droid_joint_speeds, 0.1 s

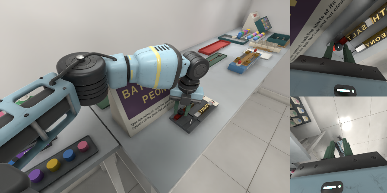R joints 117 82 -59 127 107 -110 78, 361 -383 984, 0 2 -100, -49 -87 -1, 26. L joints 124 5 -98 58 96 -85 59, 621 29 841, 0 1 -100, 13 -99 -1, 31. Torso joints 333. Base. Head 21 40. Camera 217 30 1242, 71 27 -65, 36 -93 0

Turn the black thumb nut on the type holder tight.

[0.00, 0.00, 0.00, 0.00, 0.00, 0.00, 0.00, 0.76, 0.00, -0.03, 0.02, -0.09, 0.04, -0.05, 2.04, 0.72, 0.000, 0.000, 0.000, 0.00, 0.00, 0.00]
